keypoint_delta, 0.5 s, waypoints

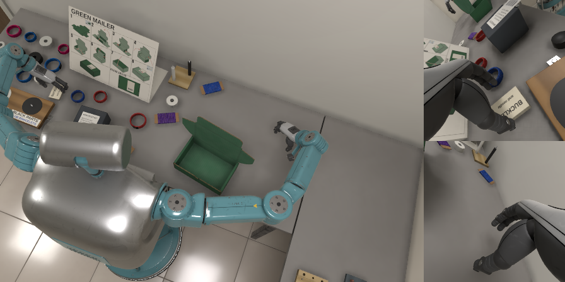R 356 1245 497, 0 100 0, -42 0 91, 72, tips 15 3 125, 21 90 126, 4 91 125. L -629 1331 759, 1 100 0, -97 1 24, 72, tips 15 -3 124, 21 -90 126, 4 -90 125. Base. Camera 1381, 5 93 36, 100 -5 0

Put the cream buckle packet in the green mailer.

R500500500502500496498500504t500500500i500500500m500500500 L499534501496499502504500499i500500500
